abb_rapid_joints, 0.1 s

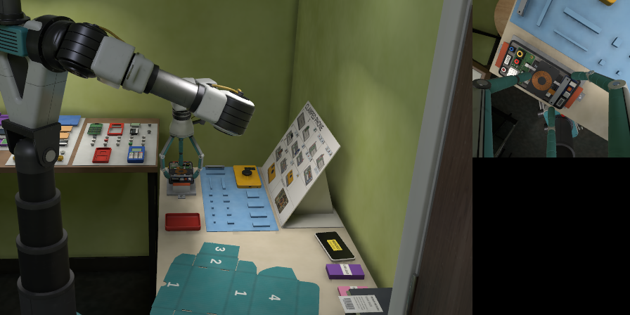R joints 55 48 -74 104 -117 78 14, 468 -138 860, 10 9 -99, -75 -64 -13, 86, tips 0 -50 199, 43 25 199, -43 25 199. Torso joints 460. Base. Camera -912 -1261 1677, 77 50 -39, 56 -82 4
MoveAbsJ [55.2,47.7,-74.0,103.8,-116.9,77.8,13.7], vmax, fine, tool0;
g_MoveTo 86.4;
Set_thumb [0.0,-49.7,199.5];
Set_index [43.0,25.0,199.4];
Set_middle [-42.5,25.1,199.4];
Set_torso [460.3];
Set_base [0.0,0.0,0.0];

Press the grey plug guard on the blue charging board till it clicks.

MoveAbsJ [55.6,47.9,-73.8,104.1,-116.6,78.2,13.8], vmax, fine, tool0;
g_MoveTo 87.1;
Set_thumb [0.0,-49.9,199.5];
Set_index [42.7,25.8,199.4];
Set_middle [-42.9,25.2,199.4];
Set_base [0.1,0.1,0.0];
